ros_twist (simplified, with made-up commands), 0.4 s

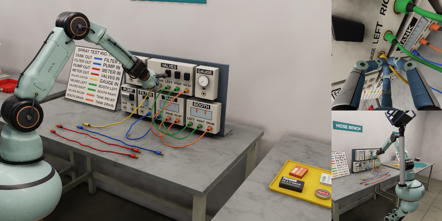R 671 -116 231, 82 11 -56, -58 18 -80, 6, tips 0 -10 146, 9 5 146, -11 6 146. Base. Camera -787 -1092 748, 79 50 -35, 53 -85 1

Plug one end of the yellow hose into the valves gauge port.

twist: {linear: {x: 0.024, y: -0.001, z: 0.014}, angular: {x: 0.00, y: 0.00, z: 0.00}}
gripper: {position: 0.000}
thumb: {thumb_x: 0.000, thumb_y: -0.013, thumb_z: 0.009}
index: {index_x: 0.015, index_y: 0.009, index_z: 0.012}
middle: {middle_x: -0.016, middle_y: 0.008, middle_z: 0.013}
cmd_vel: {linear: {x: 0.000, y: 0.000}, angular: {z: 0.000}}
